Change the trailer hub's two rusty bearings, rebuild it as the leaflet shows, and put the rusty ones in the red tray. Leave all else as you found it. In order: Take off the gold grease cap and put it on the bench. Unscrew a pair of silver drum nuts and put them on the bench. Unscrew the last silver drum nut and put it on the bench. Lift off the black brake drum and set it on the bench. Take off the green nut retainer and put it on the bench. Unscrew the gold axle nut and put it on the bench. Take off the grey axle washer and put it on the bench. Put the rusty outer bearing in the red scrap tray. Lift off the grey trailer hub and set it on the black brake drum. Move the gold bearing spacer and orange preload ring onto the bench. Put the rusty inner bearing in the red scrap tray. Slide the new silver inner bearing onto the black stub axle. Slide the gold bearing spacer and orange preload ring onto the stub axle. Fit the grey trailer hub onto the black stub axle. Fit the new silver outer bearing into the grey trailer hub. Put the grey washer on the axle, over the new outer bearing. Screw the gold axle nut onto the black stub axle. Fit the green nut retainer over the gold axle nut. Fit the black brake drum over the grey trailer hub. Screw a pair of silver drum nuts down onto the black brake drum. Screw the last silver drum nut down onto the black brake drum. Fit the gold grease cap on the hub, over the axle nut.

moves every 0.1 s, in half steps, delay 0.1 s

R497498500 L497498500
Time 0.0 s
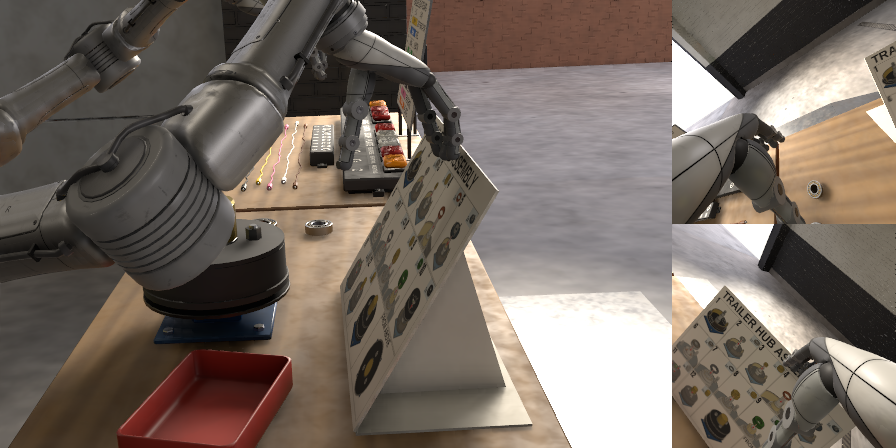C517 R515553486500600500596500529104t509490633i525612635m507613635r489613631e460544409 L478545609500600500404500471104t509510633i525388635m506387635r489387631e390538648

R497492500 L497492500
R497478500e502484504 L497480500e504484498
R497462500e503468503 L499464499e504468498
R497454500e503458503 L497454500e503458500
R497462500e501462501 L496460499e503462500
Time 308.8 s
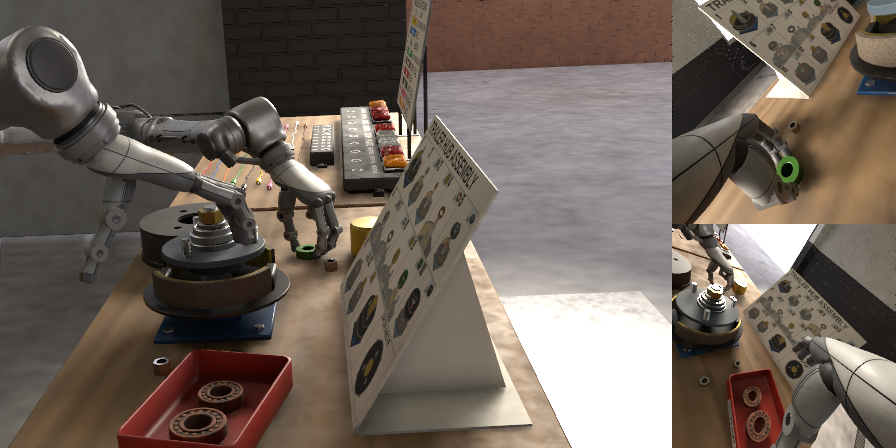C517 R452572457500600499587500549104t506468622i525641613m507636616r487635613e359514390 L484616590500600500414500551034t514475634i526425636m507425636r489453560e393577657

hold
L497472497
L494442494
L488410481
L481396462
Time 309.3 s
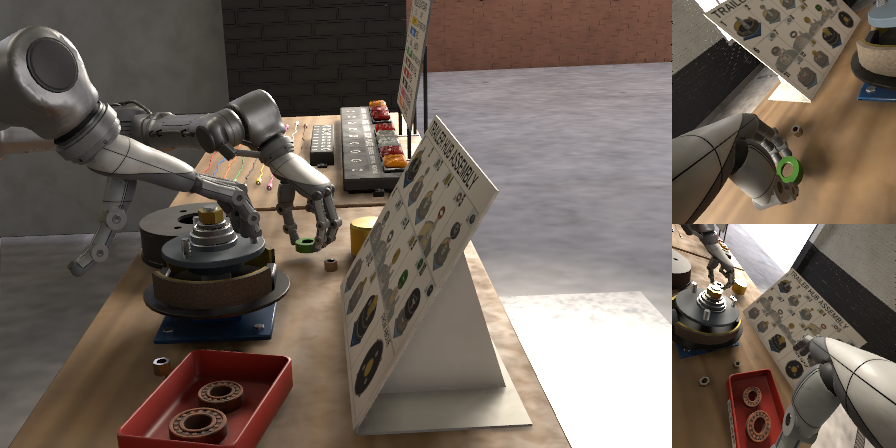C517 R452572457500600499587500549104t506461615i525642612m506642612r488643609e359514390 L484611590500600500414500551034t514475634i526425636m507425636r489453560e393574657

L473392444
L463400429
L458412416
L457420409
L452430402e541462454
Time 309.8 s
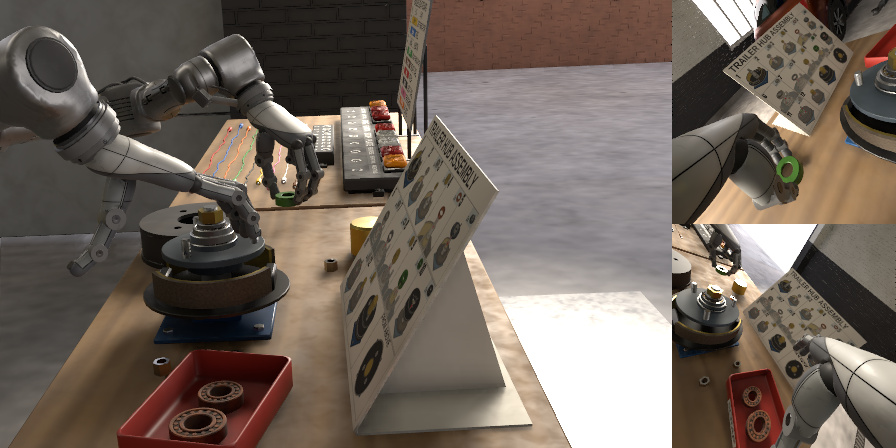C517 R452572457500600499587500549104t506461615i525642612m506642612r488643609e359514390 L477586575500600500414500551034t514475634i526425636m507425636r489453560e399563652

L449436399
L446444397
L446452394
L446462394
L448470398
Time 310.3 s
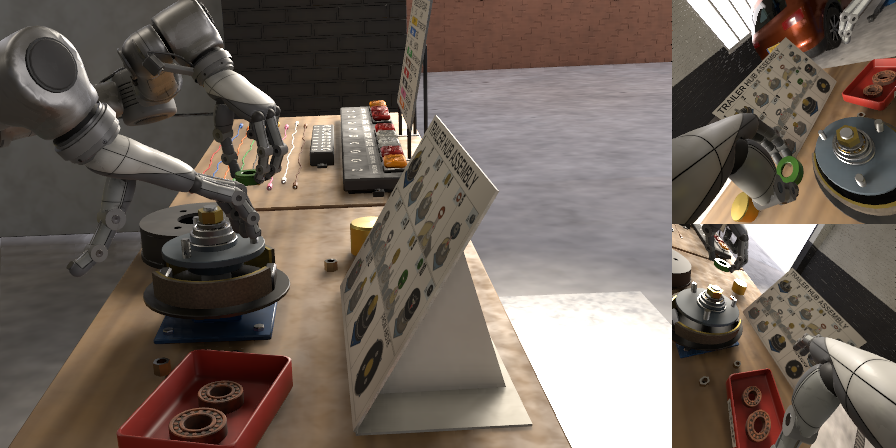C517 R452572457500600499587500549104t506461615i525642612m506642612r488643609e359514390 L464571549500600500414500551034t514475634i526425636m507425636r489453560e410554638

L454486409
L463500429
L476516455
L487526482
L494532497
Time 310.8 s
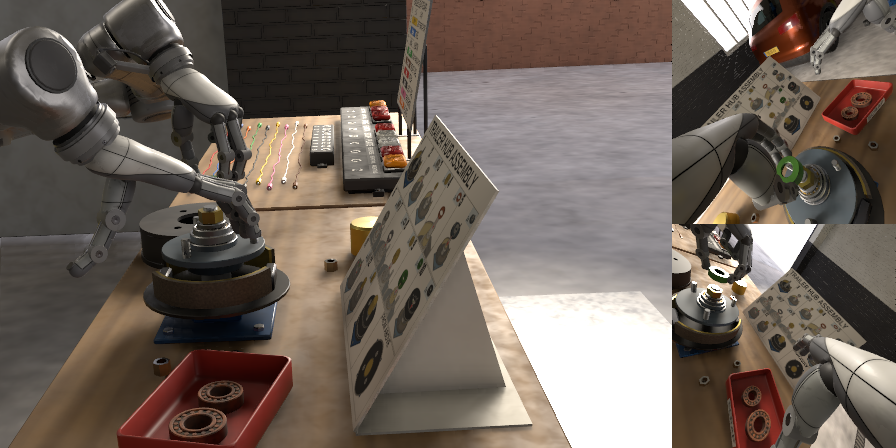C517 R452572457500600499587500549104t506461615i525642612m506642612r488643609e359514390 L454569528500600500414500551034t514475634i526425636m507425636r489453560e418551623

L499532501
L499530501
L497526500
L496516502
hold
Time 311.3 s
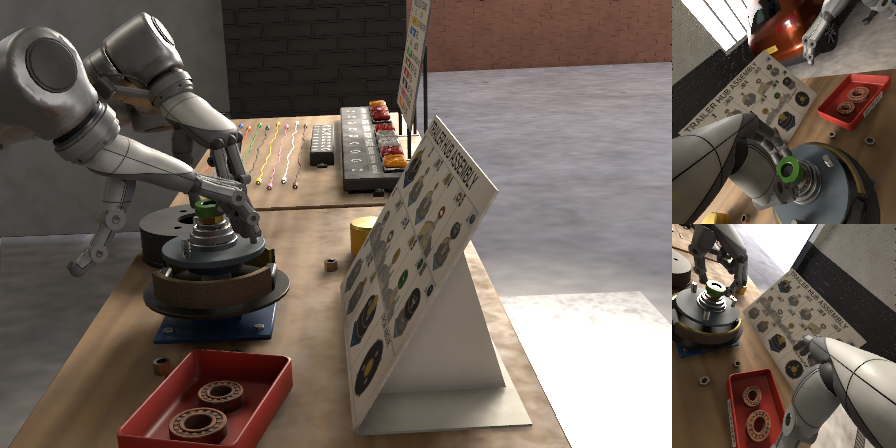C517 R452572457500600499587500549104t506461615i525642612m506642612r488643609e359514390 L454577527500600500414500551034t514475634i526425636m507425635r489453560e418556624

hold
hold
L499500501t501492499i499504499m500504499
Lt500499500i500500501m500501500
L499500501500498500500t500501500i500499500m500499500
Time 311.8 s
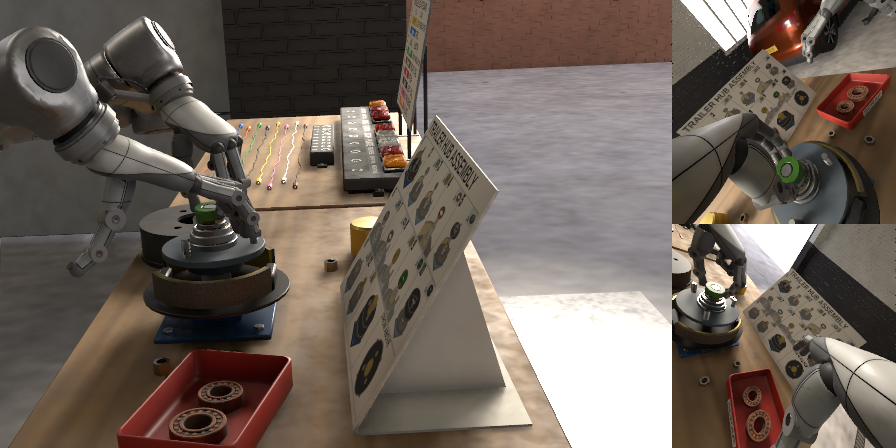C517 R452572457500600499587500549104t506461615i525642612m506642612r488643609e359514390 L454577527500600500414500551035t514476634i526424636m507425635r489453560e418557624

Li500499500m500499500
Lt500500499m500499500
L497494500t500501500i500498500m500498500
L497478500499502499500t499504500i500495500m500494500
L499458501t499507500i500492500m500491500r500502505
